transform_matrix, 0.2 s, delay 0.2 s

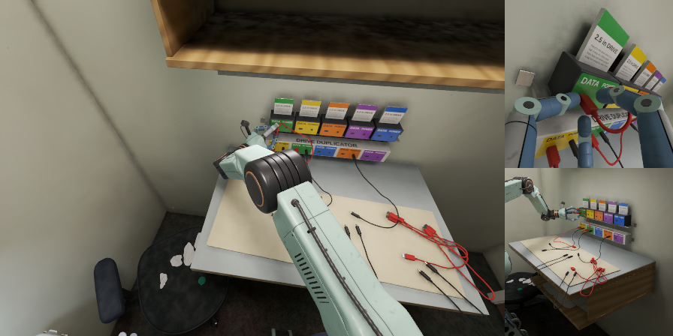R 699 225 1020, 81 -59 3, -59 -81 0, 28, tips 0 -21 144, 22 6 143, -22 6 142. Base. Head 8 50. Camera 44 220 1555, 64 9 -76, 14 -99 0
matrix: -0.028 -0.587 0.809 0.699 0.020 -0.810 -0.587 0.225 0.999 -0.001 0.034 1.020; gripper: 0.028; thumb: 0.000 -0.021 0.144; index: 0.022 0.006 0.143; middle: -0.022 0.006 0.142
base: 0.000 0.000 0.000
head: 0.141 0.871

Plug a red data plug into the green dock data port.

matrix: -0.029 -0.585 0.811 0.703 0.019 -0.811 -0.584 0.226 0.999 -0.002 0.035 1.020; gripper: 0.036; thumb: 0.000 -0.029 0.149; index: 0.021 0.009 0.145; middle: -0.022 0.009 0.144
